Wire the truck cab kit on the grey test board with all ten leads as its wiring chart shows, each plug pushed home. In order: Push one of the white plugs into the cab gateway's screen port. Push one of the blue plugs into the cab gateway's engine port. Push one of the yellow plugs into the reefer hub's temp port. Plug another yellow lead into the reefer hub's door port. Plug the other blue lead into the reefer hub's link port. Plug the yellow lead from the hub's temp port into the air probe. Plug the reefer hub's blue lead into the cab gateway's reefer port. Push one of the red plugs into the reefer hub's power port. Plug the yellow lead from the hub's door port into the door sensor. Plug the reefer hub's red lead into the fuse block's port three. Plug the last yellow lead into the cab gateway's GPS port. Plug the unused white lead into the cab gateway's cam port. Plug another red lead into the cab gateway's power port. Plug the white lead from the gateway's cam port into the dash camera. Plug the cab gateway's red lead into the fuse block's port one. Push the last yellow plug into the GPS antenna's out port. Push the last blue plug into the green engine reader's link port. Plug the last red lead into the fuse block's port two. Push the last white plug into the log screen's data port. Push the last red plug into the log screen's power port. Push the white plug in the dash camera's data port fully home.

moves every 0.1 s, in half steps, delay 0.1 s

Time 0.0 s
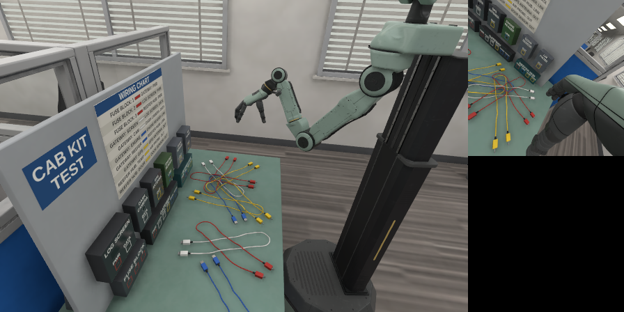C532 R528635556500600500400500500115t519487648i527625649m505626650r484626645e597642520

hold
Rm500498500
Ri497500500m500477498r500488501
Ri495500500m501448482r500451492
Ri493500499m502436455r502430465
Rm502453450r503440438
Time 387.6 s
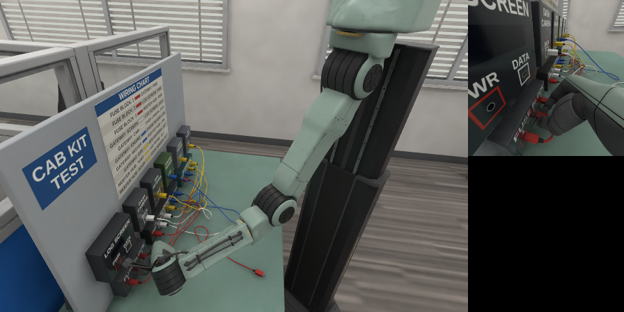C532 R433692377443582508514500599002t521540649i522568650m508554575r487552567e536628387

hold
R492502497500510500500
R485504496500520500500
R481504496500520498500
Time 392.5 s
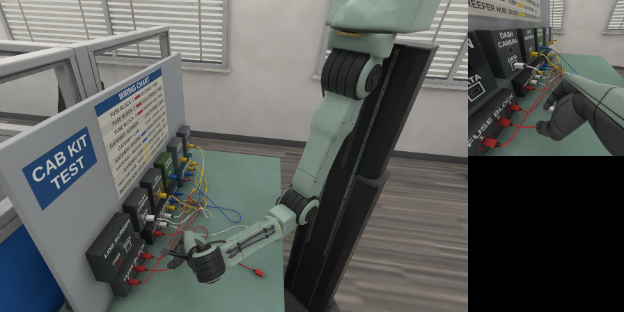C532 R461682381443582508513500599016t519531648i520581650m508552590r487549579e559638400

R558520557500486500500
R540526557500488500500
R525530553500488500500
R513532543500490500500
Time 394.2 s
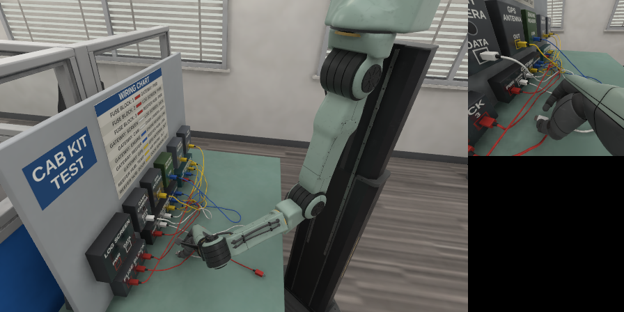C532 R461696399443582509515500599012t520534648i521577650m508552589r487549580e566639407

R502522500
hold
R500506500t499500501
hold
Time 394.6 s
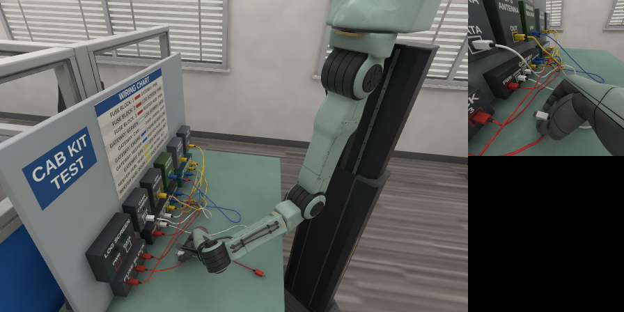C532 R462700399443582509515500599013t520533648i520579650m508552590r487549580e565639406

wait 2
Rt498499500
Rt498501500i500498500
Rt499504500i501495500
hold
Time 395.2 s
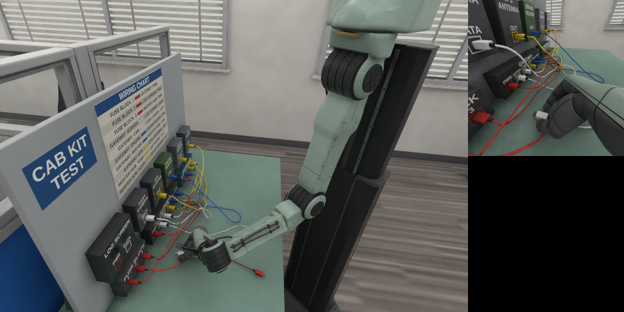C532 R462700399443582508515500599012t521534649i520579650m508552590r487549580e565639406

Rt499505500i501494500
Rt498505500i500495500
Rt498505500i500495500
Rt498506499i500495500
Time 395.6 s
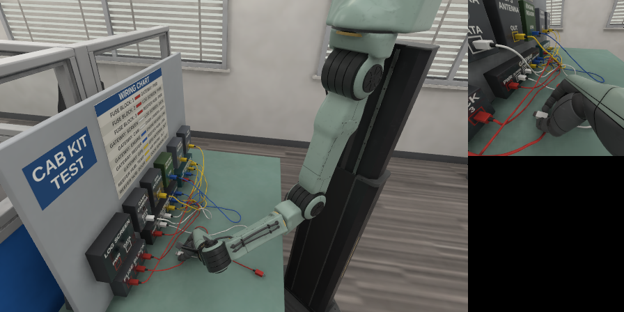C532 R462700398443582508515501599006t521537649i521572650m508552590r487549580e565639406

Rt498507499
Rt499516495i502487495m500500498r500500498
Rt501529489i505474488m500499496r500500496
Rt503540482i508464481
Rm500500496r500500496
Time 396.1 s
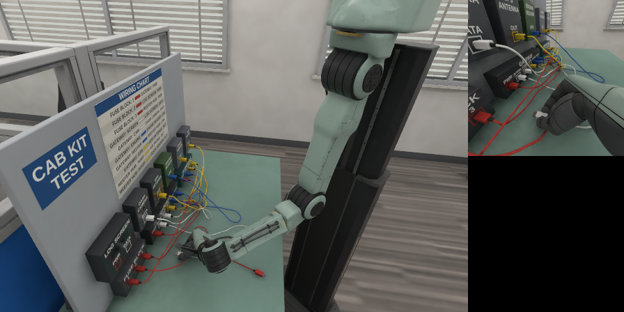C532 R461700398443582508515501599002t522540649i522569650m508552588r487549578e565639406

Rm500500496r500500497
Rm500500496r500500497
Ri507464481m500500496r500501497
R500504502
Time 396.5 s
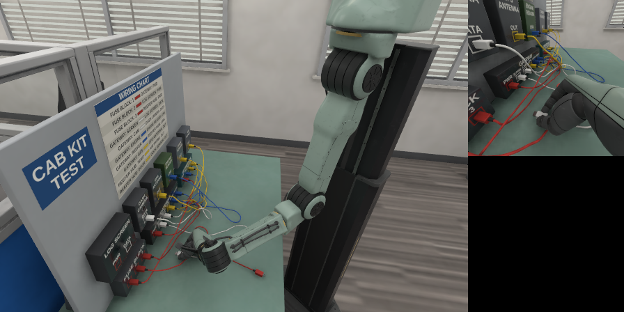C532 R461700399443582508515501599001t522541649i522569650m508552583r487549574e565639406

R500494502m500500496r500501497e498490498
R500478502e498474500
R500460500t502535484i506466483m500500497r500501497e500462500
R500450500t502528489i505473488m500501497r500501497e500458500
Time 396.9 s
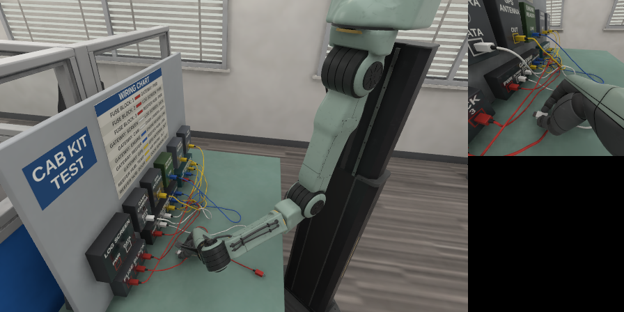C532 R461698399443582509515500599000t521541649i522569650m508552579r487550570e565637406

R502450500t501521493i503480492m500501497r500501497e500458500
R500458500t502518494i503482493m500501498r500501498e500458500
R500472500m500501499e498458498
R500488500e498476498
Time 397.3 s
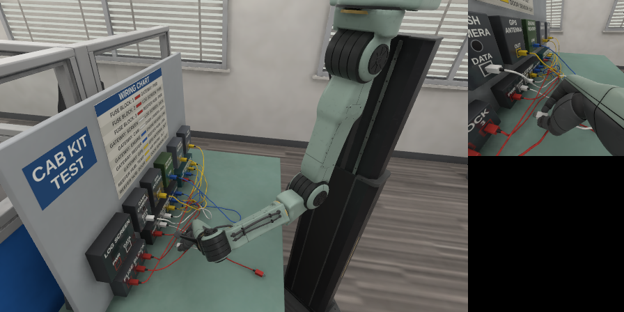C532 R462688399443582509515500599002t520541649i521569650m508553575r487551567e565627406

R500498500
hold
hold
hold
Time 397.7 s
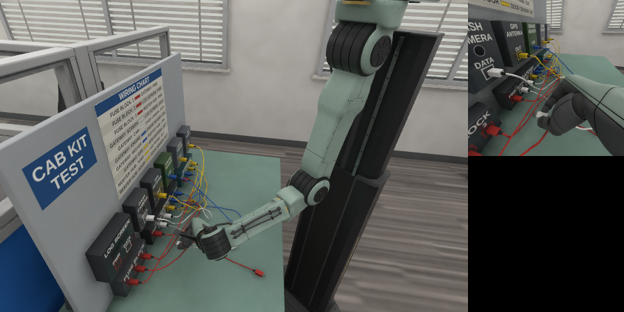C532 R462686399443582509515500599002t520541649i521570650m508554575r487552566e565624406

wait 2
R501484492
R502466482
R500454470
R497448458t503520493i503480492m500500501r500500501
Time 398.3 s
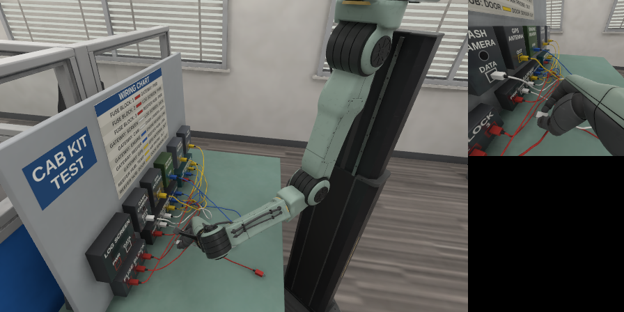C532 R462682397443582509515500599002t520541649i521570650m508554575r487552566e565624406

R487444447
R476440439t503524492i504477491
R468438436500498498500t504528489i505473488
R462442438t504526490i505474489
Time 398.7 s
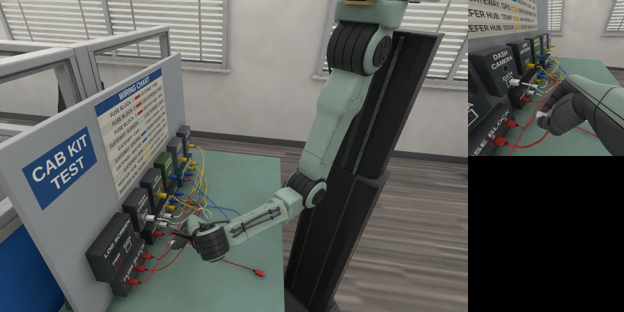C532 R459670386443582509515500599002t520541649i521569650m508554576r487552567e560623401

R453456449t503523492i504478491m500500499
R443472465t503518494i503482493
R441488481
R447500493t503520494i503480493
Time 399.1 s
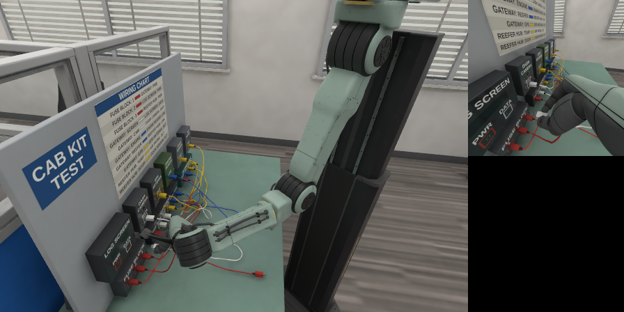C532 R449660374444582508515500599002t521541649i522570650m508554575r487552567e548619391

R458504499t503524492i504477491m500500501
R468504502t504528489i505473488
R484502502t504531487i506470485
Rt504530488i505470486
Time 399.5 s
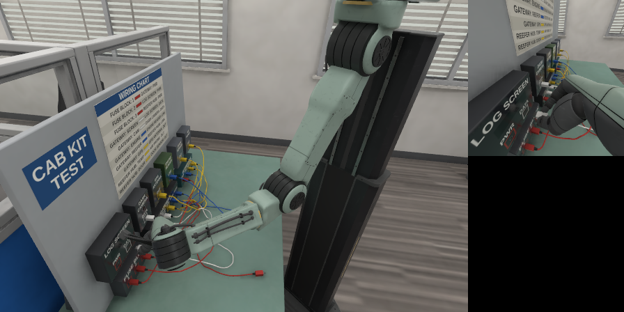C532 R439661374444582508515500599002t521541649i522570650m508554576r487552567e540615387

Rt504526490i504474489m500500499
Rt503519494i503481493r500501499
Rt503518494i503483493r500500499
Ri503482493
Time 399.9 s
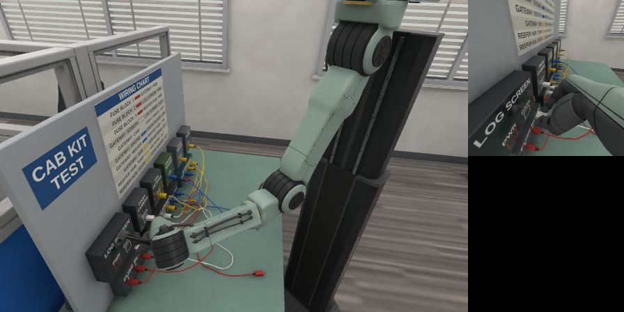C532 R438661374444582508514500599002t521541649i521570650m508554575r486552567e540615388

hold
hold
hold
hold
R488498503496500497500
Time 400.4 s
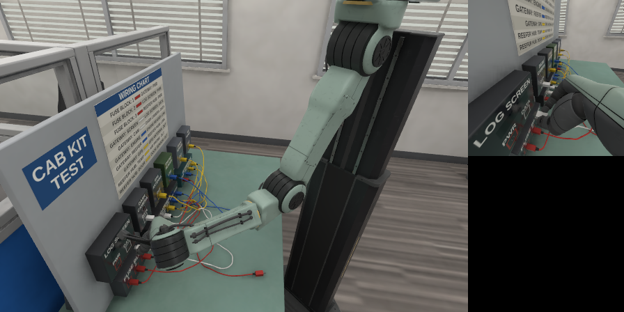C532 R438661374444582508514500599002t521541649i521570650m508554575r487552566e540615388

R478496505491502495500
R482496504494502497500
R490500503
R490500501
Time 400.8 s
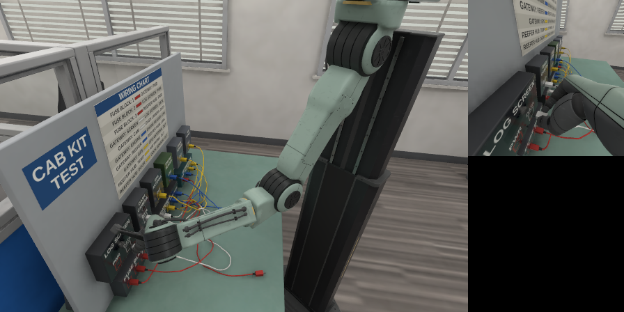C532 R435660374446584505515504599002t521541649i521570650m508554575r487552566e537614387

R490498501
R488500502
R488502502
R490500501t503521493i504478492m500500501r500500501
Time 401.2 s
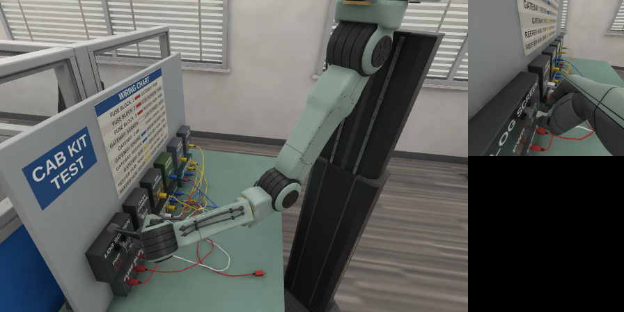C532 R433660375446584505515504599002t521541649i521570650m508554575r487552566e536613387

Rt505525491i505474489
R494502501t505528489i505471487
Rt506532487i506467485
Rt506535485i507464482
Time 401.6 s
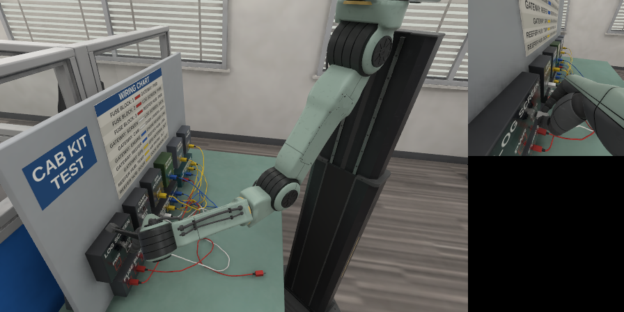C532 R433660375446584505515504599001t520541649i521570650m508554576r487552567e535613387

Rt507536484i507462480
Ri507463480
R490502497498508500500t508537483
R486504498500516500500
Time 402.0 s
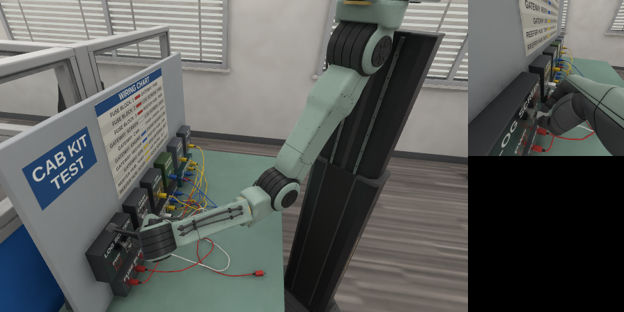C532 R433660375446584505515504599001t520542649i521569650m508554576r486552567e535613387

R482504498500518500500
R480506499500514500500
R478504501500508500500
R480504501t505537483i507463481
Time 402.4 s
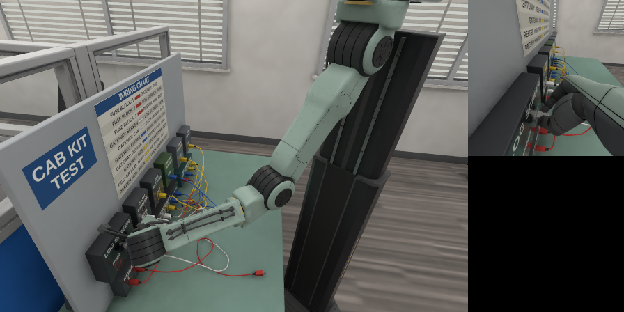C532 R431661374447584511527504596001t519542648i521570650m508554576r486552567e529608383

hold
hold
R494504503500490500500
R506500503500482500500
